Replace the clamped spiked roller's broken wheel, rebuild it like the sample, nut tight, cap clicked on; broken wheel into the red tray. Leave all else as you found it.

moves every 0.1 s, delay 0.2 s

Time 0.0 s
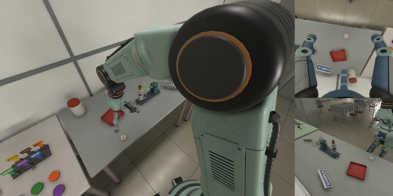C547 R470621335499600501406500466142t500418647i571541647m429541647e524516281

hold
B503499501
B512495504
B525490508
B537486511
B547482514
B554480517
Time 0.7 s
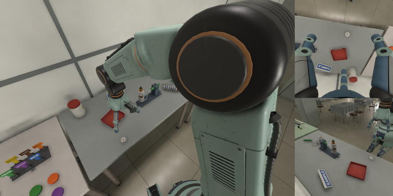C547 R470621335499600501406500465142t500418647i571541647m429541647e524516280

B558479518
B560478519
B557479518
B552480517
B545483514
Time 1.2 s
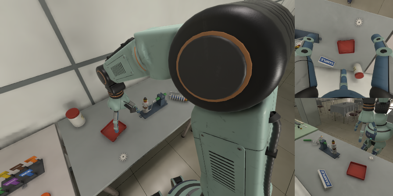C547 R470621335499600501406500465142t500418647i571541647m429541647e524516278

B535487511
B524491508
B511496504
hold
hold
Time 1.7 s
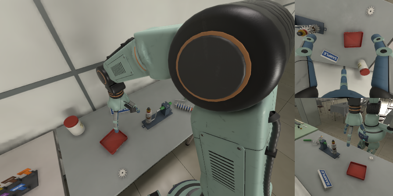C547 R470622334500600500406500465142t500418647i571541647m429541647e524516280

hold
hold
hold
hold
hold
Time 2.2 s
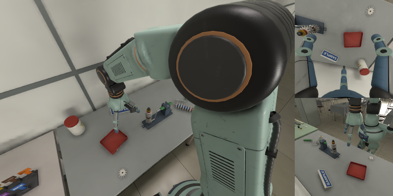C547 R470621335499600501406500465142t500418647i571541647m429541647e524516281

hold
hold
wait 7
R505499504t500508500i493496500m507496500
R511499509t500512500i490494500m510494500
R516499514499499499500t500511500i490495500m510495500
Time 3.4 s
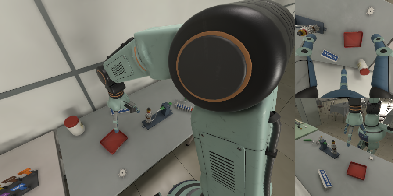C547 R470621335499600501406500465142t500419647i570541647m430541647e524516281

R520500517t500508499i491495499m509495499
R524502521t500506500i491495500m509495500
R528504525t500505500i491494500m509494500
R531508527501499500500t500506500i490494500m510494500
R532511527t500507500i490494500m510494500
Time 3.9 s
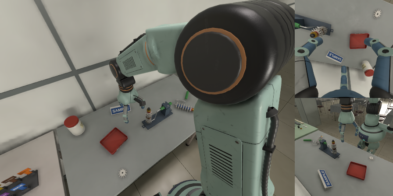C547 R481622344500600499407500465111t500434647i554532647m446532647e527517284

R530513525500499500500t500508500i490494500m510494500
R527514523500499500500t500508500i490494498m510494498
R523514520t500508500i490494494m510494494
R518513516t500508500i490494490m510494490
R514511512500499499500t500508500i489494488m511494488
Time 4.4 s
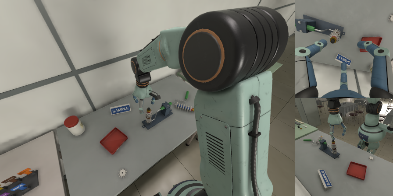C547 R497628358500600500407499463080t500446647i539522646m461522646e530519291

R511508509t500512494i490495491m510495491
R506504505t500512491i491495496m509495496
R503503503501500500500t500512488i493496499m507496499
Rt500512491
Rt500509495
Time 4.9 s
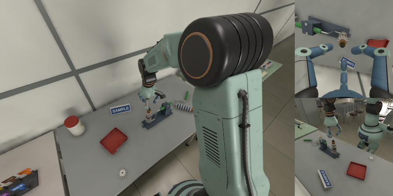C547 R503633363500600500407500462045t500463640i523514633m477514633e531522296

Rt500507498
Rt500505500
Rt500495502i497498498m503498498
Rt500502500i500499500m500499500
R500500500500503500500t500502499m500499500
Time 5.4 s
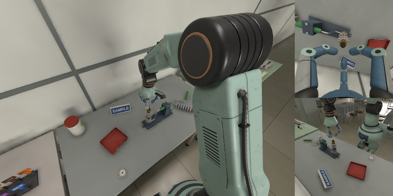C547 R503633363500600500407500462031t500475633i520512633m480512633e531522296

R500501500500516500500t500507497i497498499m503498499
R500503500500531500500t500501499i499500500m500501500
R501504501500545500500t500501500i500501500
R501504501500553500500
R500505501500558500500
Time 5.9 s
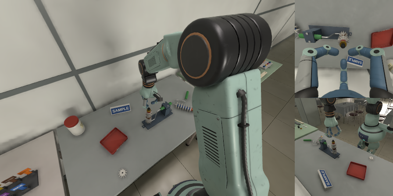C547 R503634363500600500400500493026t500477632i518510632m482510632e531522297

R500505501500558500500
R500504501500557499500
R500503501500558499500
R500502500501558500500
R500502500501557500500
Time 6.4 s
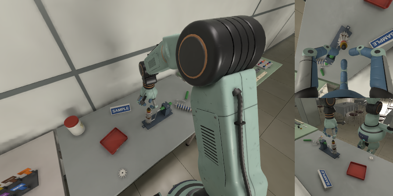C547 R503636364500600500446501584028t500478632i519511632m481511632e530523298

R500501500500555500500
R500501500500552500500
R500501500500541500500
R500500500500529500500
R500500500500517500500
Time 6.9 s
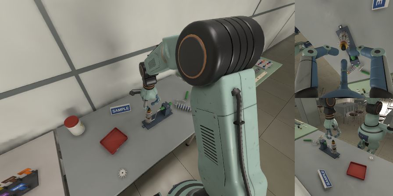C547 R503637364500600500542500591028t500478632i519511632m481511632e530524298

R500500500500508500500
hold
hold
R500507500
R500515500
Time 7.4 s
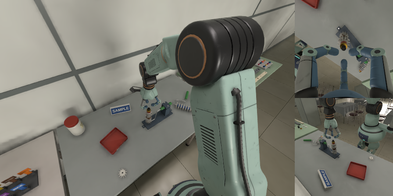C547 R503637364500600500561500579028t500478632i519511632m481511632e530524299

R501520500
R501521500
R500515499
R500508500
R500503500
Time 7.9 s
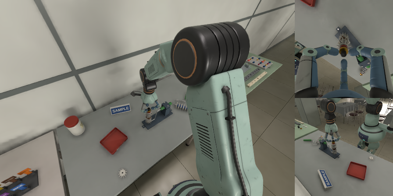C547 R503646364500600500561500579028t500478632i519511632m481511632e529527302

hold
Rt500505500i496498500m504498500
hold
Ri496497500m504497500
Rt500504500i496497500m504497500
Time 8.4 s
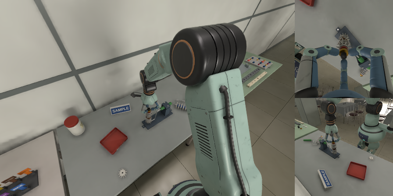C547 R503647364500600500561500579024t500480632i517510632m483510632e529527303

Ri496497500m504497500
Rt500504500i496498500m504498500
Rt500504500i496498500m504498500
Rt500502498i496498497m504498497
Rt500509493i486492489m514492489
Rt500516487i479488479m521487479
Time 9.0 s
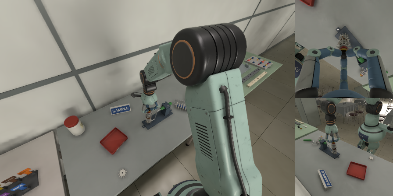C547 R503647364500600500561500579012t500486633i512507633m488507633e529527303

Rt500517486i477487477m523486477
Rm523487477
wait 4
R500499499
hold
hold
R500496499
R500493499
R500490499
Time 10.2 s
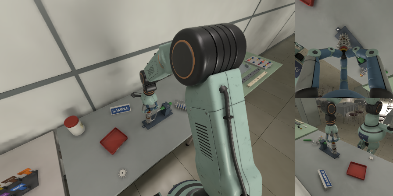C547 R503647364500600500561500579010t500487631i511506632m489507632e528527303

R500490499
R500493501
R500494501
R500494500
R500494500
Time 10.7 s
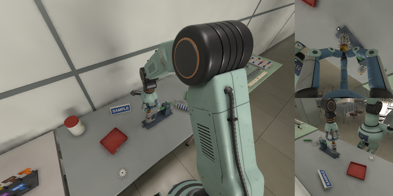C547 R503643364500600500561500579009t500487631i511506632m489507632e529526301

R500496500
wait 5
Rt500516488i477487477
hold
hold
R500497499t500513491i480489482m520488482
R502493497t500510493i483491485m517490485
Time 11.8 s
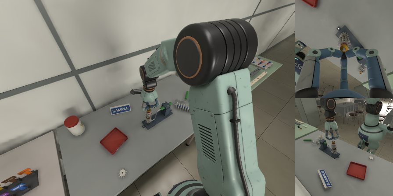C547 R503641364500600500561500579009t500487631i511506632m489507632e530525300

R506491491t500509494i485492487m515491487
R511493484t500508495i486493488m514492488
R519503473t500507496i487494490m513493490
R524515464t500506496i488494491m512493490
R524528465i489495491m512494491
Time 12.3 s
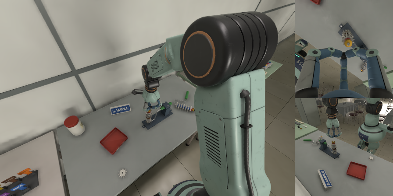C547 R507638358500600500561500579010t500487631i511506632m489506632e532522296

R521538469t500506497i489495492
R516546476t500506497m511494492
R512551483i490495493
R507554490
R504554493
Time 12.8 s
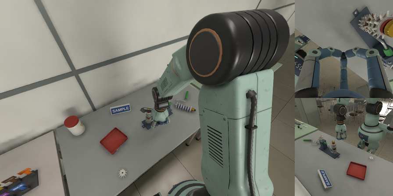C547 R518657342500600500561500579010t500486632i511506632m489506632e534521295

R502546497i490496493m510495492
R501537499t500506497
R500526500
R500517500
R500507500
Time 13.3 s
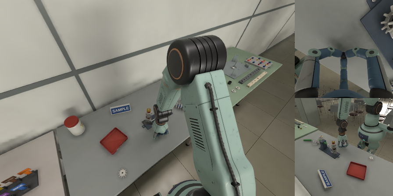C547 R520682339500600500561500579010t500486632i511506632m489506632e529535313

R500502500
hold
hold
R500501500
R500503500
R500505500
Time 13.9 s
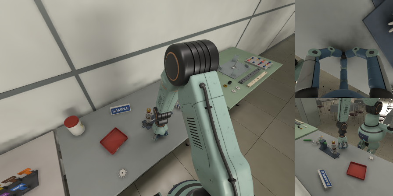C547 R520685340500600500561500579010t500486632i511506632m488506632e528539316

R500506500
R500506500
R500505500
R500505500
R500506500
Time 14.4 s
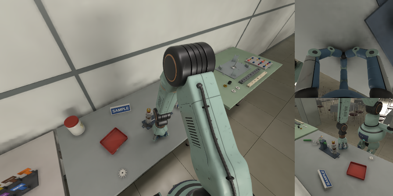C547 R520688340500600500561500579010t500486632i511506632m488506632e527541317

R500500500
hold
hold
hold
hold
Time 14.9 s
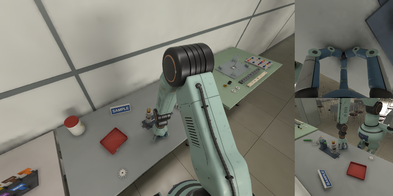C547 R520688340500600500561500579010t500486632i511506631m488506631e527542318

hold
Rt500505497i491496494m509494494
Rt500503498i496498497m505497497
Rt500499500i500500501m501500500
Rt500498500i502501500m498501500
Rt500496500i504502500m496502500
Rt500493501i507504500m494504500
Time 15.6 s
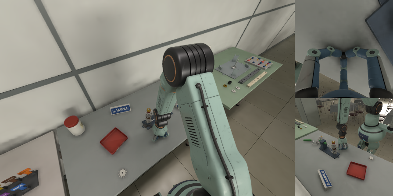C547 R520688340500600500561500579012t500485632i511507632m488507632e527542318

Rt500492500i507504500m494504500
Rt500493501i505503501m496503501
Rt500495501
hold
hold
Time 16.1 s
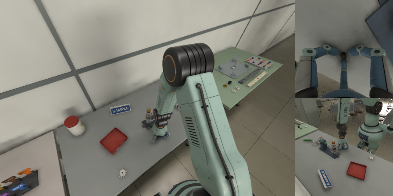C547 R520688340500600500561500579028t500476632i518511632m481511632e527542318

Rt500499501
Rt500500501
hold
Rt500503499i497498499m503498499
R500498500t500506497i493496496m507496496
R500494500t500508496i491494494m509494494
R500487500t500500501i503502501m497501501
R500479500t500496503i507504504m493504504
R500470500500510500500t500492503i510506504m490506504
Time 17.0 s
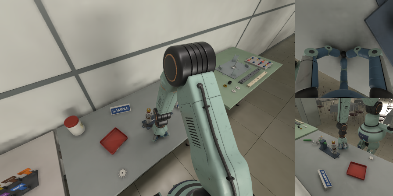C547 R520686339500600500561500579015t500482630i512507628m488507628e527541317

R500462500500522500500
R500453500500533500500
R500445500500540499500
R497444503499542499500
R493445509499543500500
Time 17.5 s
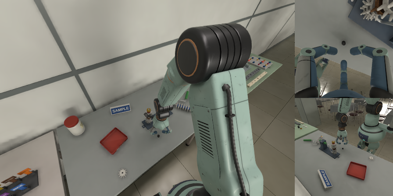C547 R520666340499600501586500552036t500474633i522513633m478513633e531528304

R488451518500542500500
R482457528500543500500
R476470535499543500500
R472483541499542500500
R475498537500539499500
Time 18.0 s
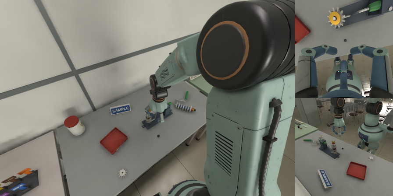C547 R513639349499600501597501474036t500474633i523513633m477513633e536517289

R482511527500534499500
R490515515501526500500
R495515507501520500500
R498516502501511500500
R500522500
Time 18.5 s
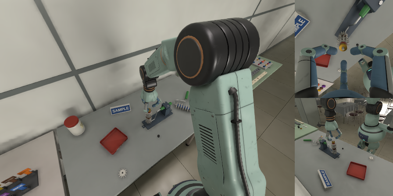C547 R504641363500600500563500423036t500474633i523513633m477513633e530524299

R500520500
R500513500500500501500t500504500i498499500m502499500
R500507500t500506500i496498500m505498500
hold
Rt500504500i496497500m504497500
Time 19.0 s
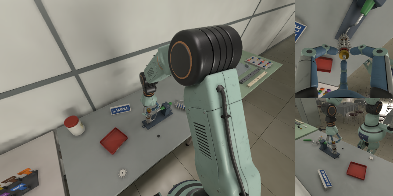C547 R503650363500600500558500419034t500476633i522513633m478512633e528528304

Rt500503500i496497500m504497500
Rt500503500i496497500m504497500
Rt500499500i499500500m505497500
Rt500502498i495498497m505498497
Rt500507494i489494492m510495492
Rt500509494i488493491m511494491
R500500500i489494493
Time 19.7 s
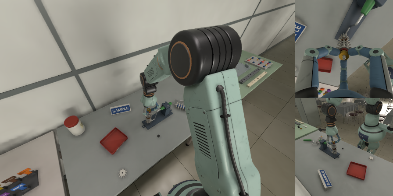C547 R503650364500600500558500419022t500480633i517510633m484509634e528528304

Rt500507496m509495493
hold
Rm509495494
Ri490493493
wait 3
R500499501
hold
Ri489493493m510495493
Rt500508496i488492492m512494492
Rt500509495i486491490m513493490
R500499500500493500500t500510494i485491489m514492489
R500499500500470500500
R500499500500450500500t500509494i486491490m514493490
